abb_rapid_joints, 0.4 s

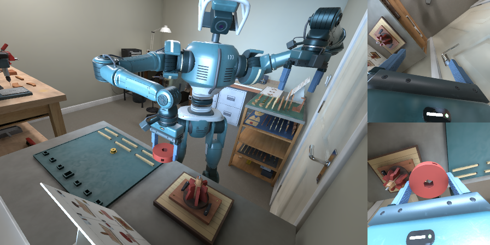R joints 83 53 -91 107 -96 85 96, 439 -234 188, -1 -1 -100, -66 -75 1, 86. L joints 133 49 -106 105 -59 99 -125, 398 219 448, 0 0 -100, 0 100 0, 110. Torso joints 497. Base. Camera 943 -261 575, -88 15 -46, 11 99 10
T_ROB_R: MoveAbsJ [83.0,53.0,-91.4,107.3,-96.1,85.2,95.7], vmax, fine, tool0;
T_ROB_R: g_MoveTo 86.3;
T_ROB_L: MoveAbsJ [132.7,48.8,-106.1,104.9,-59.2,99.4,-125.3], vmax, fine, tool0;
T_ROB_L: g_MoveTo 110.0;
Set_torso [497.2];
Set_base [0.0,0.0,0.0];

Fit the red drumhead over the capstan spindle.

T_ROB_R: MoveAbsJ [84.1,31.3,-91.0,88.1,-94.9,86.0,97.8], vmax, fine, tool0;
T_ROB_R: g_MoveTo 76.3;
T_ROB_L: MoveAbsJ [132.8,48.8,-106.0,104.8,-59.1,99.5,-125.3], vmax, fine, tool0;
